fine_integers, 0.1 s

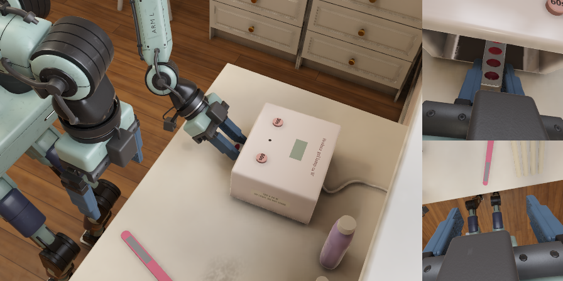R 409 -130 288, 0 0 -100, 0 -100 0, 94. L 472 178 40, 76 5 -65, 6 -100 0, 31. Camera 688 -370 817, -28 55 -79, 89 46 0
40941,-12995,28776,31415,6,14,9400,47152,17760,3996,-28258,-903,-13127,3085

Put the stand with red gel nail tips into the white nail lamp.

40944,-12996,28768,31416,5,7,9400,50873,18025,3780,-28251,-901,-13162,2086
